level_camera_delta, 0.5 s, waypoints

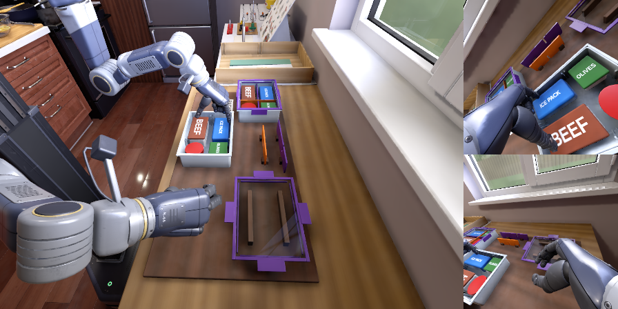R -80 367 257, 2 71 71, 100 0 -4, 20, tips 15 29 125, 23 64 125, 6 64 125, -10 40 66, -22 39 60. L -73 437 609, -20 97 14, -98 -20 1, 66, tips 15 8 124, 15 -101 125, 6 -43 74, -10 -40 66, -21 -39 59. Base. Camera 513, -2 71 70, 100 3 0

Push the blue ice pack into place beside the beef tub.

R500500500499500500499t501501499i500499500m500500500r500500500l500500500 L501499500500500500499t500500500i500498499m500500500r500500500l500500500 B500500500
